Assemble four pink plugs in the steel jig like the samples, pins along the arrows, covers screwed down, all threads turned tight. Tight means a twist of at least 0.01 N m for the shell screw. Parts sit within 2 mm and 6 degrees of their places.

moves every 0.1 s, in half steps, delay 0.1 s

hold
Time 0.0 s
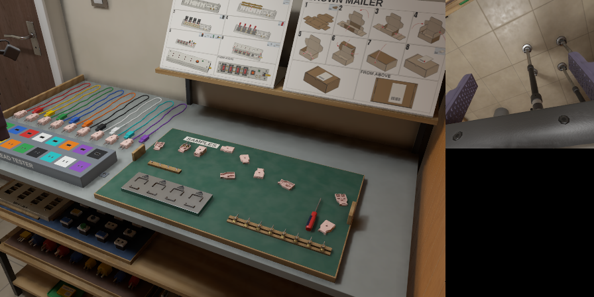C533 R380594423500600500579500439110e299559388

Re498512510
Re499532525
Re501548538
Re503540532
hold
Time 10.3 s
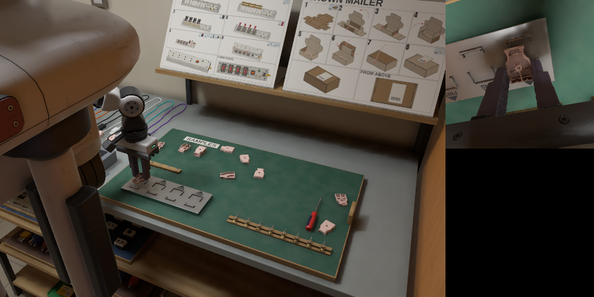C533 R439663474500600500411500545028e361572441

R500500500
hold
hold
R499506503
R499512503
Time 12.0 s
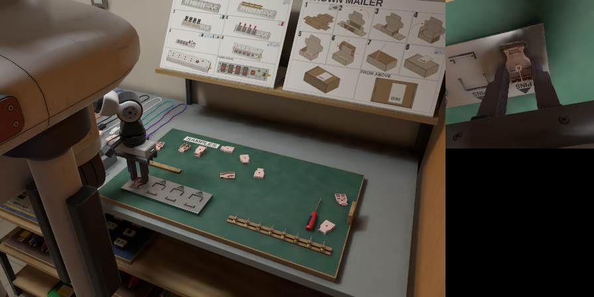C533 R438667475500600500410500544035e361574441

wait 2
R500496500
R500486500
R501480506
R503478519500498500500
R506482542500494500500
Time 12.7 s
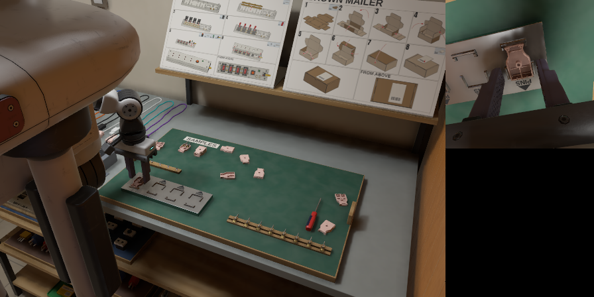C533 R438664475500600500410500544040e361573441

R510484567500490500500
R514490596500486500500
R516492622500482500500
R518498639500480500500
R519502646502480499500
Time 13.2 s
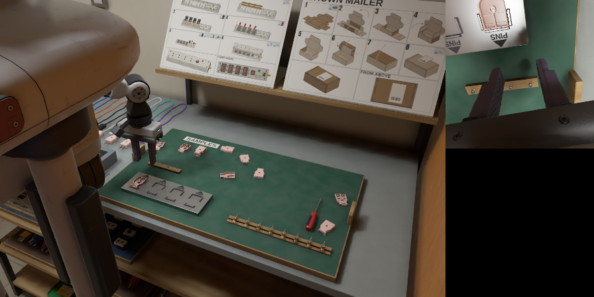C533 R441661494500600500406500535040e368574449

R516506636503482501500
R515508616503484501500
R511508587503488501500
R507510557502492499500
R503510532
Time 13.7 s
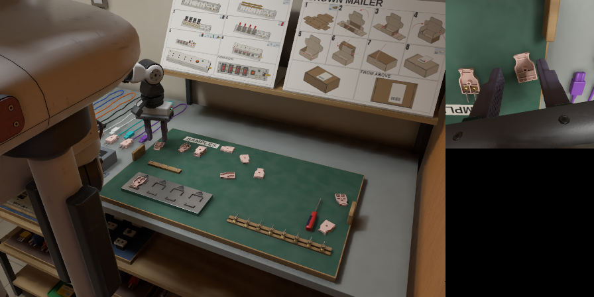C533 R445662524500600500402500521040e382581463

hold
hold
hold
hold
R497510499
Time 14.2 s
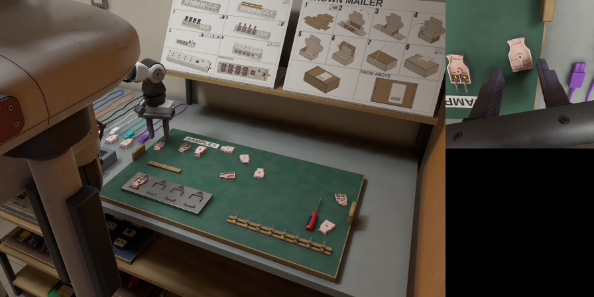C533 R445663528500600500402500519040e384583464

R496520497
R496526497
R499524498
R498520501
R500514500
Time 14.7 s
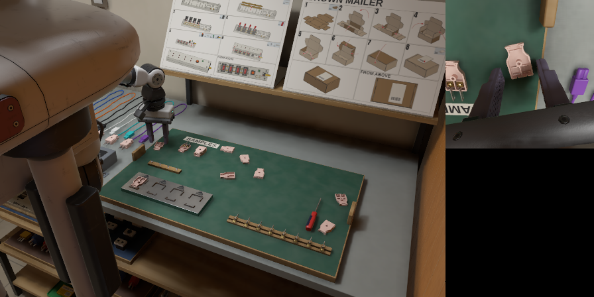C533 R445668528500600500402500519040e384585464

R500508500500502500500
hold
hold
R500500500500500500484
hold
hold
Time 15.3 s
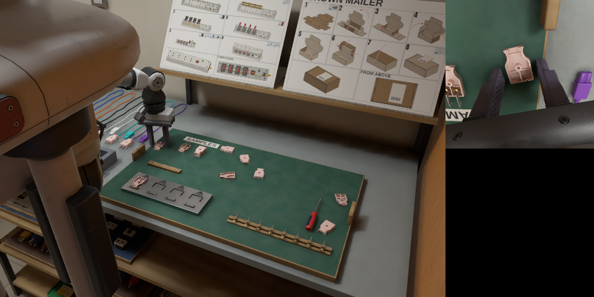C533 R445670528500600500402500520040e384586465

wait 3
R500500500500500500494
hold
hold
R500490500
R502480499
R502470490
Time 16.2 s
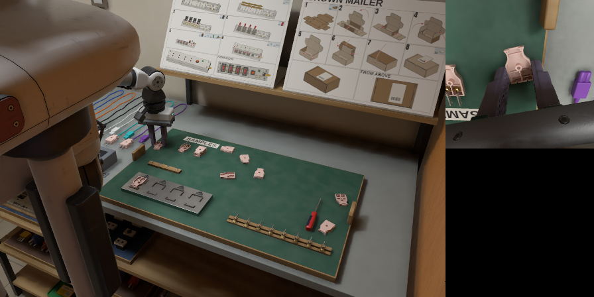C533 R445669528500600500402500520028e384586465

R501468477500502500500
R504468455500506500500
R507470431498508501500
R511476404498512501500
R512484384498514501500
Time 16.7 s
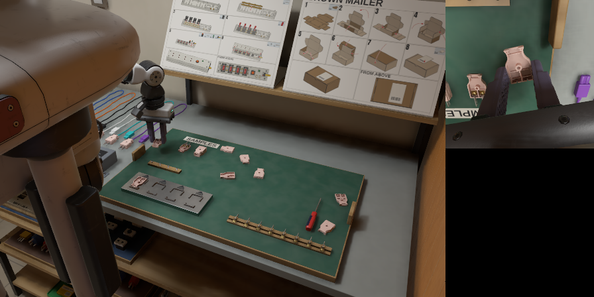C533 R446661517500600501403500524028e380579461

R513494369498516501500e460476462
R515500364498516501500
R516506366497516499500
R515508373499514498500
R512510392499512498500
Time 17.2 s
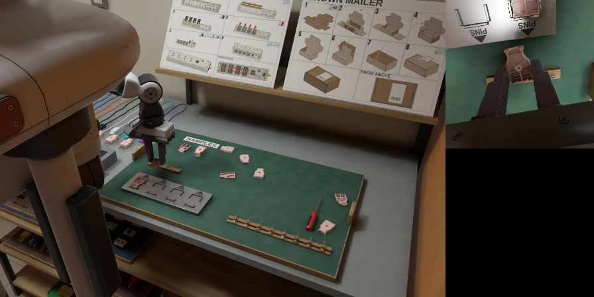C533 R450660485500600500407500537028e372573452

R509512414498510501500
R507514440498508501500
R506512463
R502508483
hold
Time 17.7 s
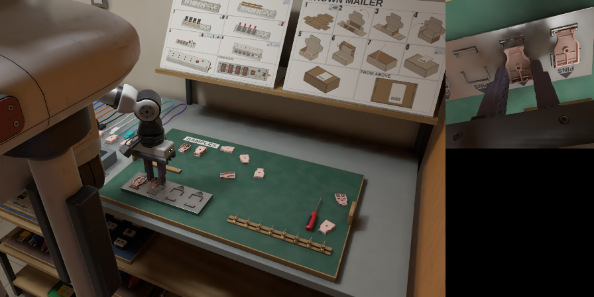C533 R452663468500600500410500543028e370571450

hold
hold
R500506500500502500500
R500512500
R500516500
R501514502
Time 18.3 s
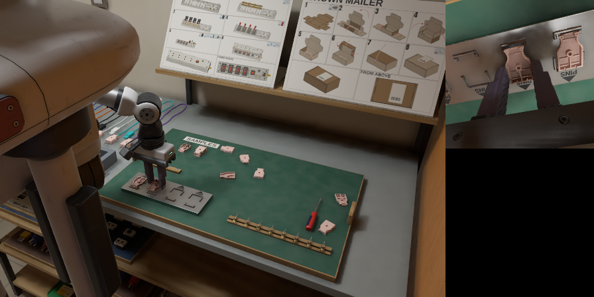C533 R452665468500600500410500544028e370572450

R501510502
R500506500
hold
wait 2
R500500500500500500512
hold
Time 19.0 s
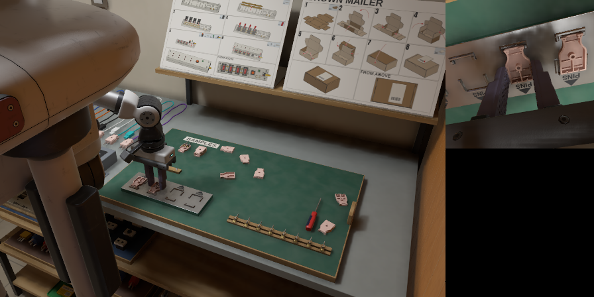C533 R452666468500600500410500544028e370573451

hold
hold
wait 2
R500496500
R500486500
R505480502500504500500
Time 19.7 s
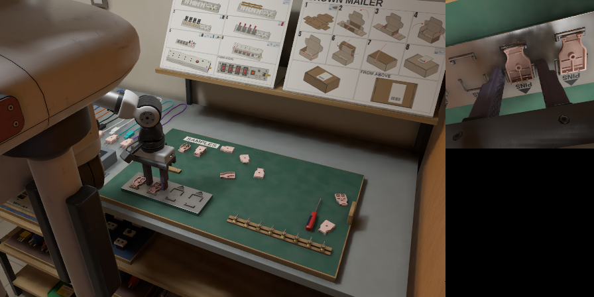C533 R452666468500600500410500544040e370573451

R516480505500510500500
R538482512500524500500
R565484520500538500500
R592488529500556500500
R619494538500572500500
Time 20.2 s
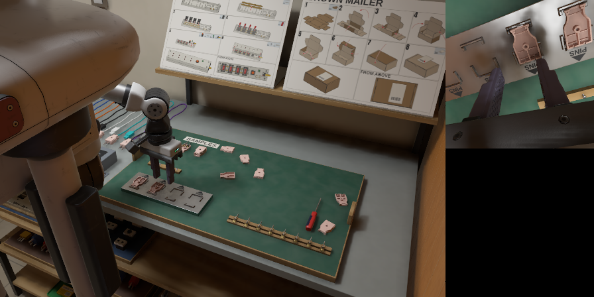C533 R459662470500600500418500557040e375572455

R632498542500582500500
R639502543500584500500
R627506540502578499500
R610508533501568497500
R581510526501550497500
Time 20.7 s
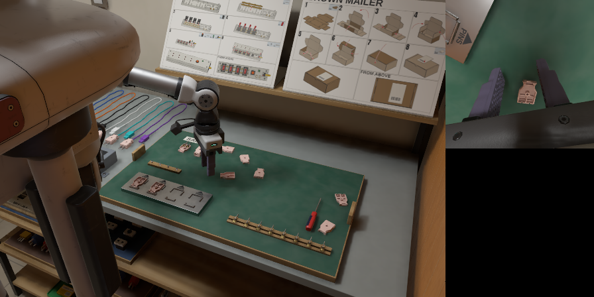C533 R491661480499600500471500596040e404578472

R555510519502532499500
R529510512502518499500
hold
hold
hold
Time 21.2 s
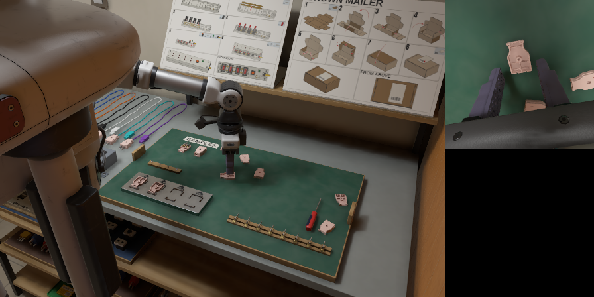C533 R504664484500600500498500600040e416583476

hold
R500510500500502500500
R502520499500504500500
R502526499500504500500
R500524500500504500500
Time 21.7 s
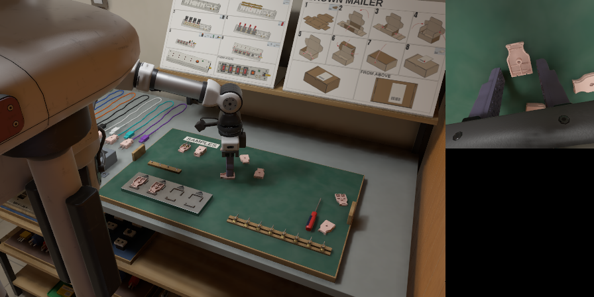C533 R504666484500600500500500600040e416584476

R500518500
R500514500
hold
hold
hold
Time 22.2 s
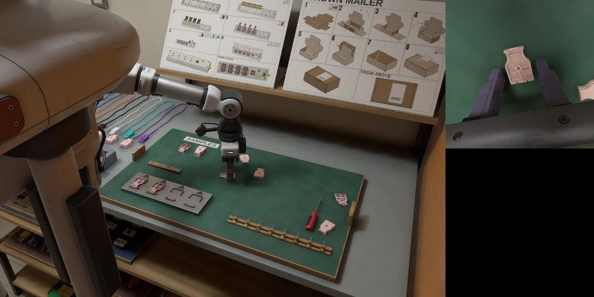C533 R504670484500600500501500600040e417586476

R500500500500500500484
hold
hold
hold
hold
hold
R500500500500500500493
R500500500500500500504
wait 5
R500490500
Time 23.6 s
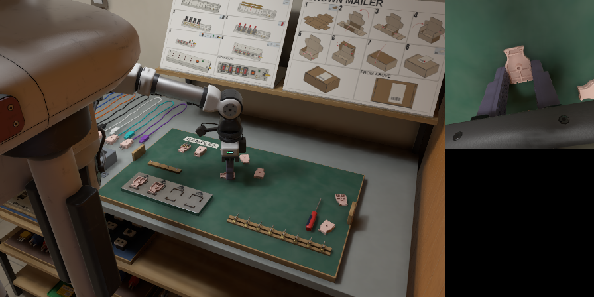C533 R504670484500600500501500600028e417586476

R497480499500498500500
R491470496500492500500
R481466490500484500500
R464466478500470500500
R444470466498452501500
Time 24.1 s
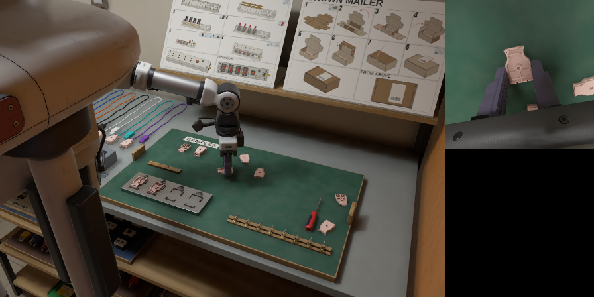C533 R501664483500600501493499600028e415583475

R421480453498434501500
R405488443498420501500e410472466
R395498437498412501500e404474458
R396506439498412501500e410474452
R410510448499424503500e421480456
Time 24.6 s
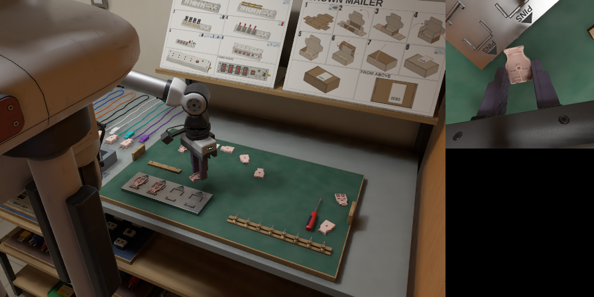C533 R480660470501600500436500576028e395575468

R428512456499440503500
R453512470500458500500
R470512482500474500500
R487508493500488500500
hold
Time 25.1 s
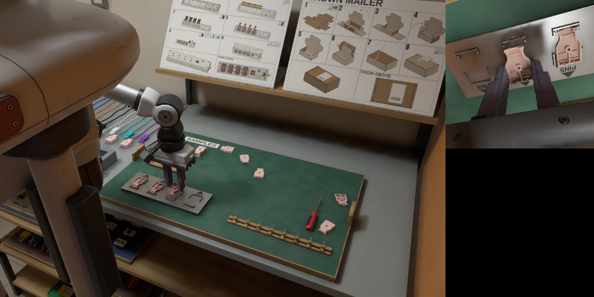C533 R466663461500600500410500544028e381572459

hold
R500500500
hold
R500504500
R501510502
R503514501
R502514499
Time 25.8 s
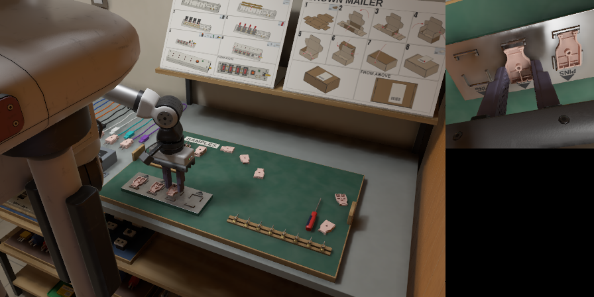C533 R466664461500600500410500544028e381573459

R500510500
R500508500
R500506500
hold
hold
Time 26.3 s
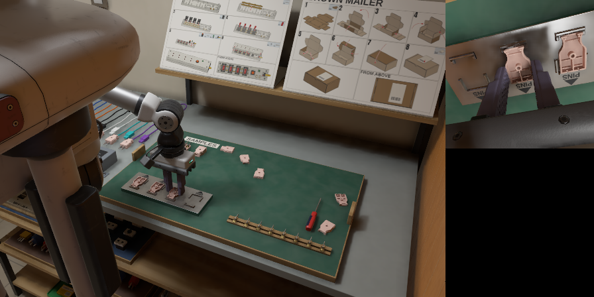C533 R466666461500600500410500544028e382574460

hold
R500500500500500500512
hold
hold
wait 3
R500494500
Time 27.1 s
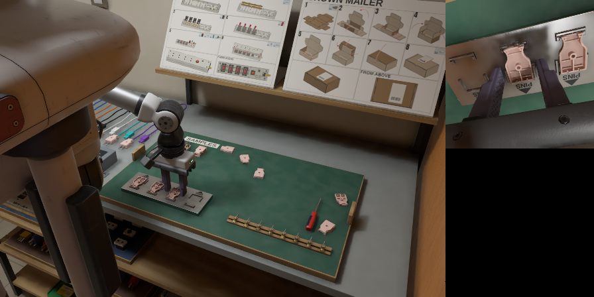C533 R466667461500600500410500544040e382574460

R500486500
R506480499500504500500
R518482500500512500500
R540484499500526500500
R564486498500544500500
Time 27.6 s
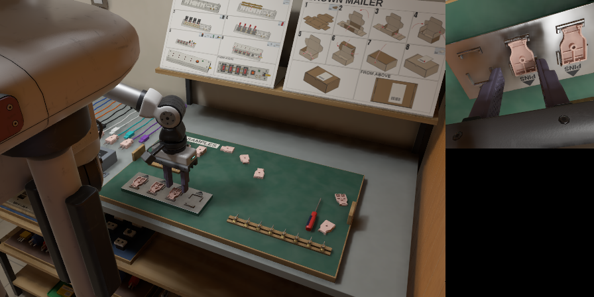C533 R468663461500600500413500549040e383573460

R596486498500566500500
R622488495500584500500
R639490495500596500500
R647492496500600500500
R649492497499602498500
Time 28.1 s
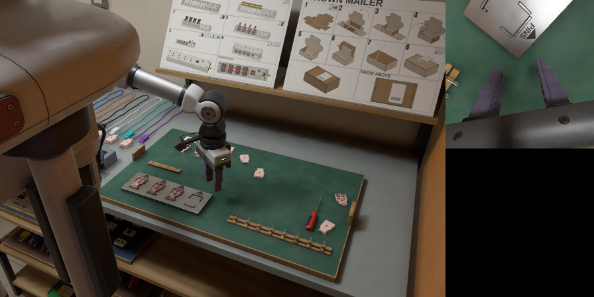C533 R496660461499600500461500592040e407575472

R650496494501604497500
R650500494501604497500
R650502494501604497500
R651504496501604497500
R652506498501604497500
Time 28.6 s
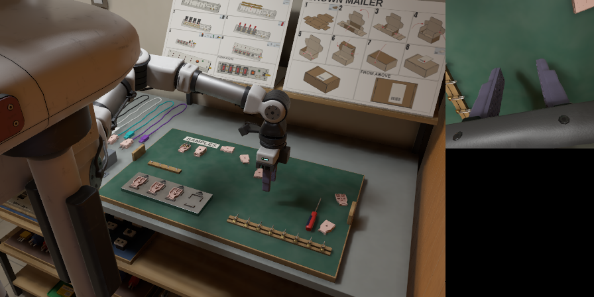C533 R534660459500600500548501588040e443583476

R651508496502604499500
R649506497501602497500
R634508498501592497500
R613508500503578496500
R586510500503558496500
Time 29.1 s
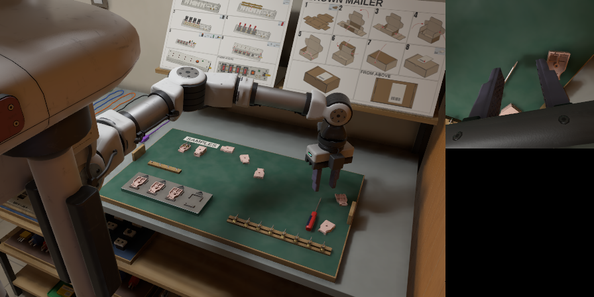C533 R569662458499600499598501522040e477591464

R557508502501538497500
R531508504502522499500
hold
hold
hold
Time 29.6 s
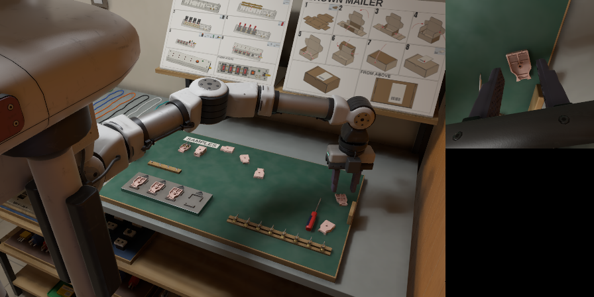C533 R580663457499600500600501497040e490595455

hold
R500510500
R499520498
R499528498
R499526498
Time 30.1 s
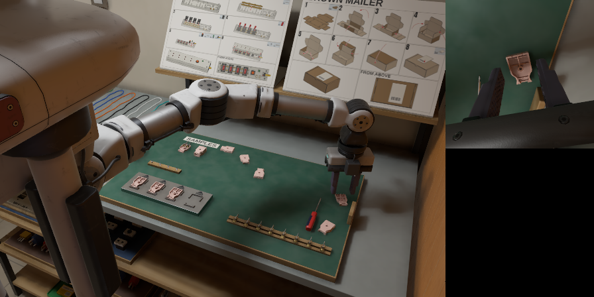C533 R580666457500600500600500497040e490596455

R500520500
R500514500
R500508500
R500504500
hold
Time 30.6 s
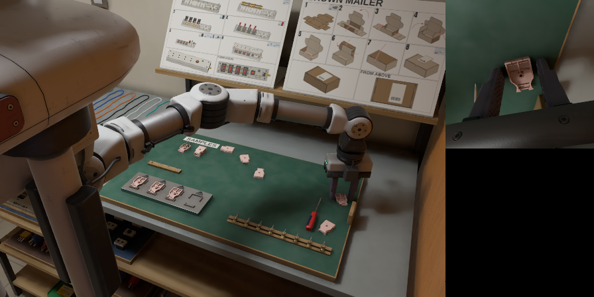C533 R580670457500600500600500497040e490598455

R500500500500500500484
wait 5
R500500500500500500494
hold
hold
R500490500
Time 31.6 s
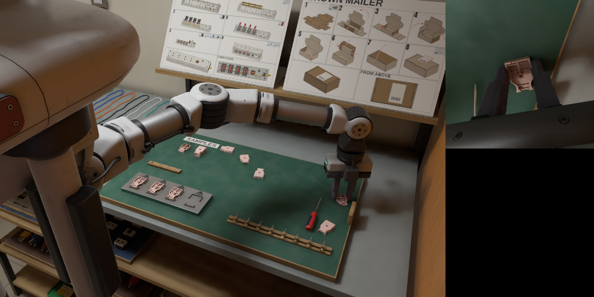C533 R580670457500600500600500497028e490598455

R498480501
R487472500
R472468499500504500500
R445466499500506500500
R418468498498510501500
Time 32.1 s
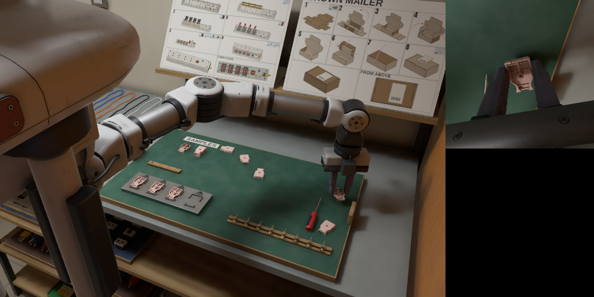C533 R576664457500600501600500495028e487595457

R385474499498514501500
R363480497498516501500
R350486497498518501500
R347490496499518503500
R345496497499518503500
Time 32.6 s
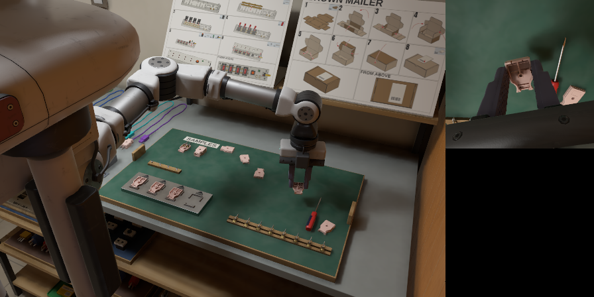C533 R545658456501600500598499482028e460588472

R345502497499518503500
R345508497499518503500
R345508497498518501500
R347510496498520501500
R353510495498518501500
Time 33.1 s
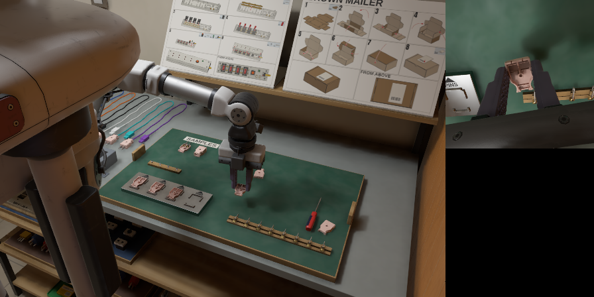C533 R507659456501600500595499467028e424584477

R374512496499516503500
R397514497499512503500
R429514498501508502500
R454512499500506500500
R479508499
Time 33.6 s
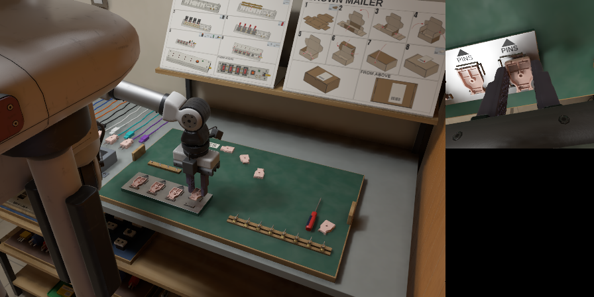C533 R481662455500600501590500457028e395583470

hold
hold
hold
R500506500
R500512500
R502516499
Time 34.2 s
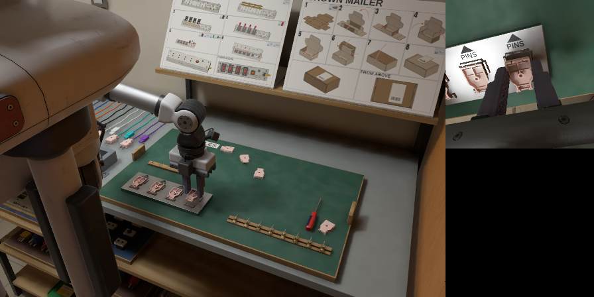C533 R479663455500600500590500456028e392583469

R503514501
R502510499
R500506500
R500504500
hold
